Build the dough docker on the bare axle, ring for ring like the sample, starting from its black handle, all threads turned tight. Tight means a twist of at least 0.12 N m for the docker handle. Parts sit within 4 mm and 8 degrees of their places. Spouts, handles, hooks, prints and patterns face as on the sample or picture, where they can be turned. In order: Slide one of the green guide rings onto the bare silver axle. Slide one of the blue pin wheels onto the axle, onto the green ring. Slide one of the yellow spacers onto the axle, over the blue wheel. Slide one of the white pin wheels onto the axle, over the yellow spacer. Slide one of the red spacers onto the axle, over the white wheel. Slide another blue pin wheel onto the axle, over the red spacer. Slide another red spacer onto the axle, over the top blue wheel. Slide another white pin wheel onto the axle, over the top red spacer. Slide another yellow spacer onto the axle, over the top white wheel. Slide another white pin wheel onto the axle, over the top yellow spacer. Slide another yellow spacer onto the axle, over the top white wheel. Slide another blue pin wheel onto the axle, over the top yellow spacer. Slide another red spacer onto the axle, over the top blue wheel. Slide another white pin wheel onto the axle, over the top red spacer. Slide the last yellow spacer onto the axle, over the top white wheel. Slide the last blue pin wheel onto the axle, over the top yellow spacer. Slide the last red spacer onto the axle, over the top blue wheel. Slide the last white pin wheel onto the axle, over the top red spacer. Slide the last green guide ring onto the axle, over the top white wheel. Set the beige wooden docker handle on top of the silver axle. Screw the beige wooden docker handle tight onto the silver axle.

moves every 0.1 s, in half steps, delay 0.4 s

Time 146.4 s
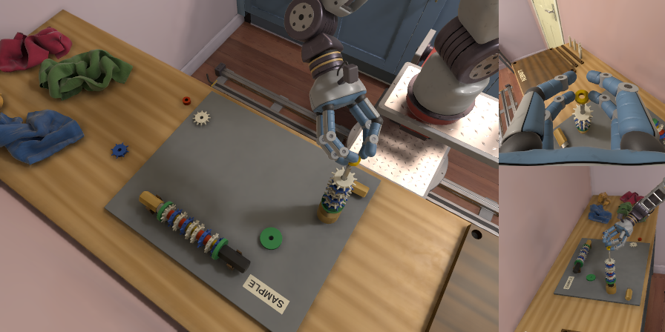C561 R547636325530542415406500467013t518485646i518515646m482518647r482481647e599548396

hold
R500510502498500501500
R501518502495500505500
R501528502
R500534500497500503500
R498540500
R500542500
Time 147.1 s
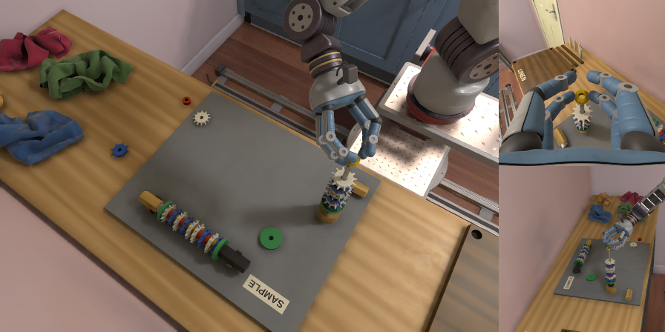C561 R547636325530542414406499467013t518485646i518515646m482518647r482481647e598548396

R500546500
R500546500
R500538500t500498500i500503500m500499499r500501499
R502526500t500493501i500507501m500504500r500497500
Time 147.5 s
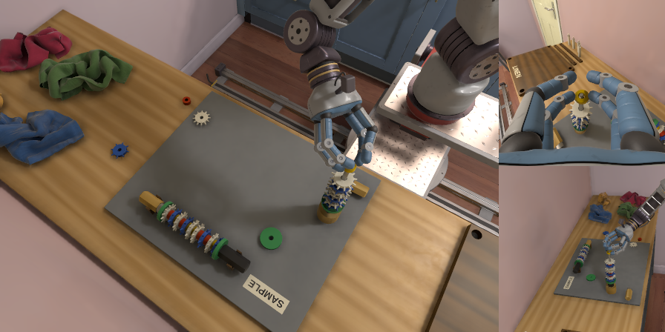C561 R547643325529541413406496467013t518485646i518515646m482518647r482481647e593550395

R500512500t500491501i500509501m500506500r500495500
Rt500492501m500506500r500495500
R500500500r500495500
Rr500498500
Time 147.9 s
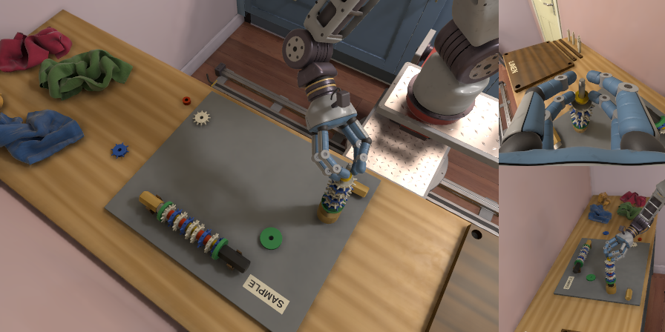C561 R547653325529540413406496467014t518485646i518515646m482518647r482481647e586553393

Ri500501500
hold
R500500502
R496498509
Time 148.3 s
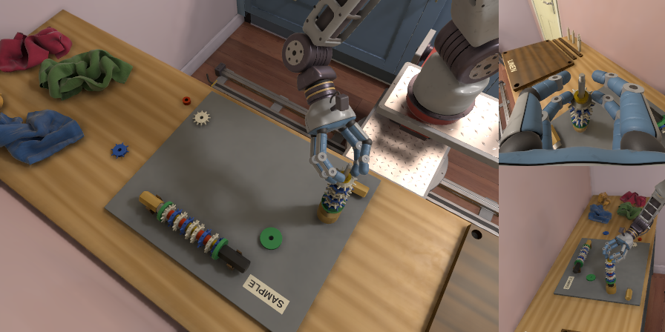C561 R547654325529541413406496467031t518476647i518523646m482524647r482476646e585553393

R492496523
R485494544
R475492562t500499500i500502500m500501500r500499500
R457494576500504500500t500495500i500505500m500505500r500495500
R441498581500506500500t500493500i500507500m500507500r500493500
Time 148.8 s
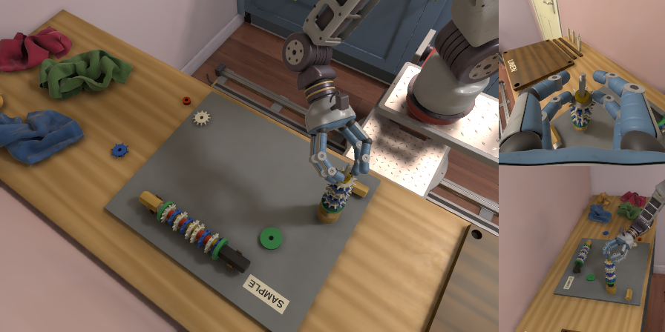C561 R547654326529541413406496467033t518475647i518524647m482525647r482475647e585553394

R427506571502510500500
R415514554502512499500
R409522538500514498500
R405528528500516500500
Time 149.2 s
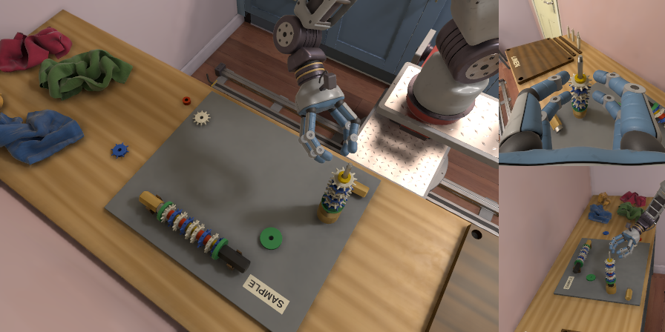C561 R541653338528541413405496468035t518474647i518526647m482526647r482474647e583554399

R402528522500518500500
R401528519500520500500
R403528520502520500500
R402528522500518500500
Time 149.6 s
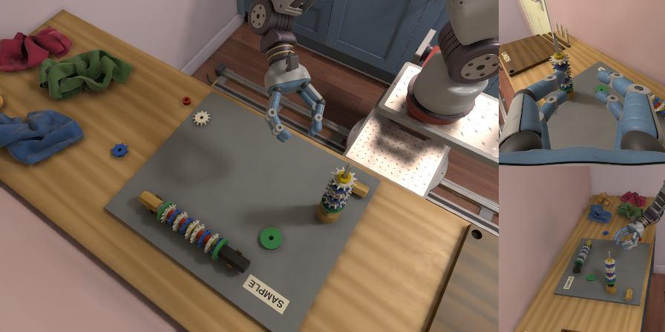C561 R523656351521541411403497476047t518468647i518531647m482531647r482468647e573559405

R403530520500518500500
R401530519500520500500
R403528520500520500500
R403528520500518500500
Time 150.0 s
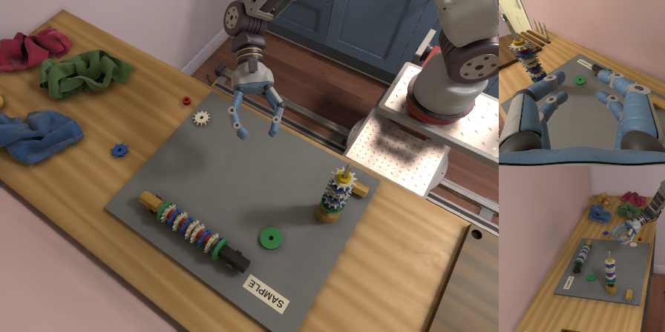C561 R498663356507541409400497491047t518468647i518532647m482532647r482468647e558570409

R403528520502518500500
R403528520500520500500
R403528520500520500500
R401528519500518500500
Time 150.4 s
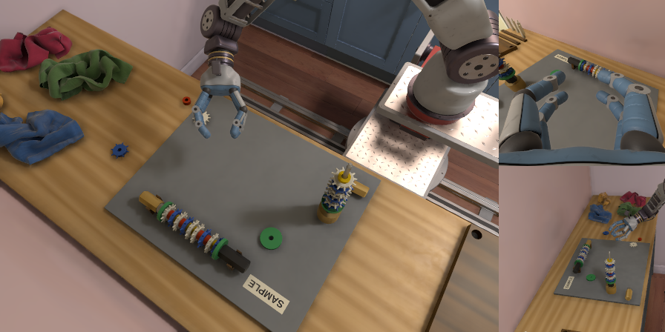C561 R479668360497541409400498503047t518468647i518532647m482532647r482468647e550578411

R401528519500518500500
R403530520500520500500
R403528520500520500500
R403528520500520500500
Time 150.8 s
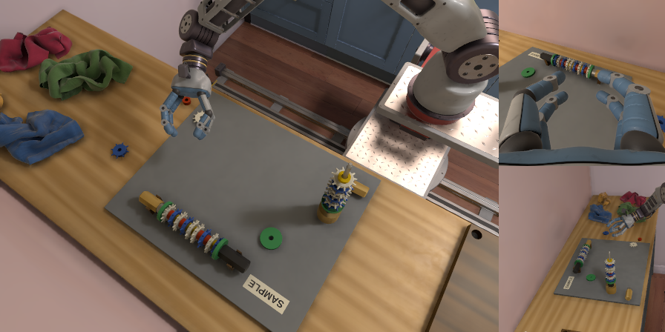C561 R457675364485542410401498516047t518468647i518532647m482532647r482468647e541590413

R403530520500520500500
R403532520500520500500
R405538518500520500500
R411546518500520500500
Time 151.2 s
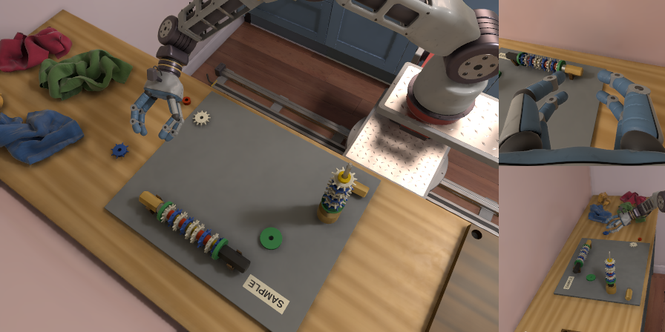C561 R435681369474542413404499529047t518468647i518532647m482532647r482468647e532605414

R431556512500520500500
R455558508500518500500
R477546503500512500500
R492532500500506500500
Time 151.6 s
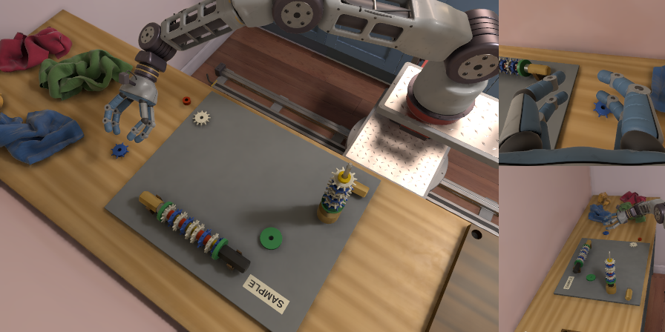C561 R414689373462542418409500542047t518468647i518532647m482532647r482468647e525627415

R498516500
R500504500500502500500
R500500500
hold
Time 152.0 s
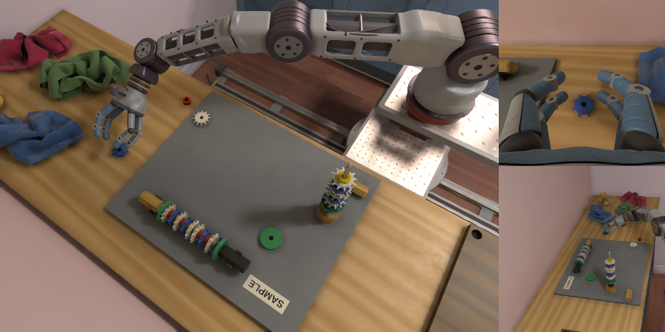C561 R403700375453543423415500552047t518468647i518532647m482532647r482468647e523646415

hold
R498506500
R498516500502502499500
R499528498
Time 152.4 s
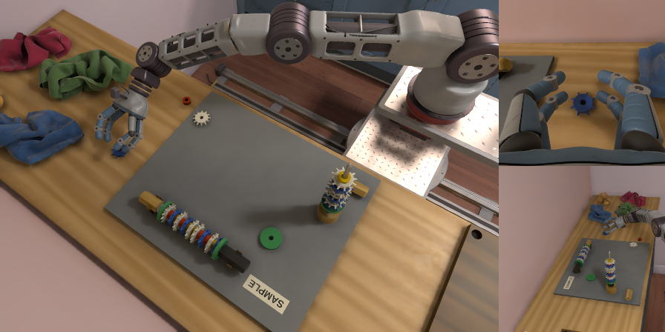C561 R403702376452543423415500553047t518468647i518532647m482532647r482468647e523646415

R499530498502502499500
R498530500
R500516500
hold
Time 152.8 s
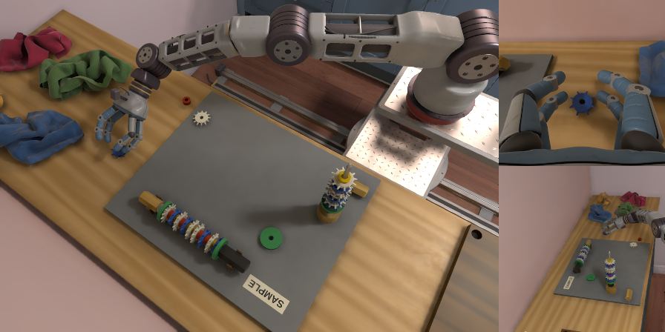C561 R402704375452544424416500554047t518468647i518532647m482532647r482468647e522649414

R500502500
hold
hold
R500504500
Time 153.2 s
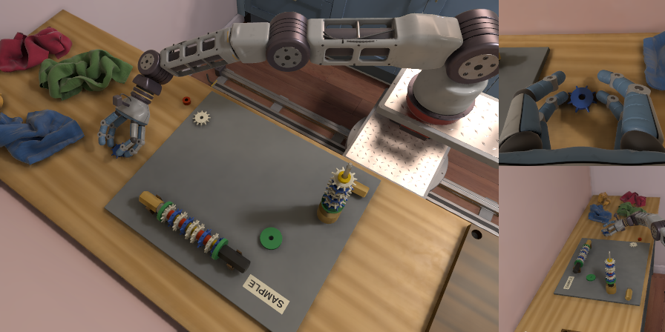C561 R402709375451545425416500554047t518468647i518532647m482532647r482468647e522652414

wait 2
R500506502498500501500t500504500i500497500m500497500r500503500
R501506502497500503500t500508500i500493500m500493500r500507500
R502506500498500501500t500511500i500490500m500490500r500511500
R500506500i500488500m500488500r500512500
